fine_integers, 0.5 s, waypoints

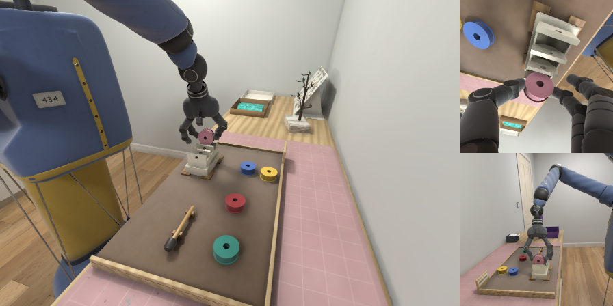R 482 268 130, -14 37 -92, -85 -53 -8, 63, tips 0 -32 177, 15 68 178, -15 40 181. Camera 934 -269 455, -48 73 -49, 83 56 3
48188,26834,12953,-24946,13611,4519,6335,0,-3163,17652,1517,6803,17848,-1517,4040,18094

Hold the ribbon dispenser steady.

48517,26356,9553,-24169,13146,5471,4928,0,-1910,17308,1517,6825,17846,-1517,2314,17793
